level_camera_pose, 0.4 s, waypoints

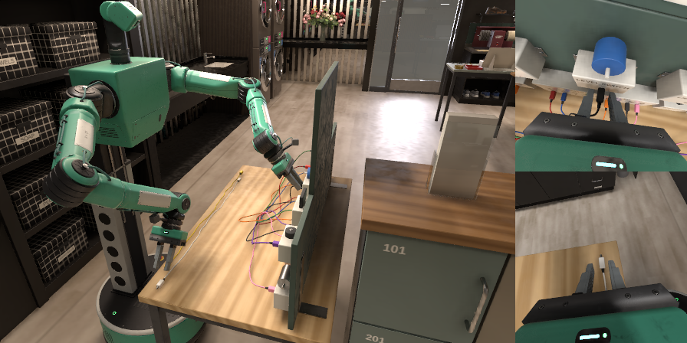R -317 767 857, -19 77 -61, -96 -1 29, 28. L 152 629 1147, 62 77 -18, -29 0 -96, 28. Base. Camera 1649, 0 45 89, 100 1 0
R421692464481577439404499529028 L538657537562577482471500404028 B500500500

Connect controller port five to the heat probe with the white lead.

R421691464 L533655538562576481471500404028
